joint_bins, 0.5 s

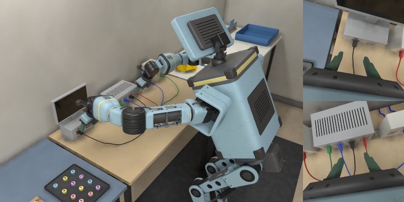R joints 115 11 -90 81 59 -80 -108, 632 -7 119, 47 0 -88, 0 -100 0, 62. L joints 133 62 -116 85 87 -52 -155, 633 457 119, 46 0 -89, -1 -100 0, 62. Torso joints 383. Base. Camera -364 1282 1076, 48 -69 -54, -82 -57 0

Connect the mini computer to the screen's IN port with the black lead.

136 138 135 165 135 108 147 254 148 154 129 165 117 108 139 254 129 128 128 128
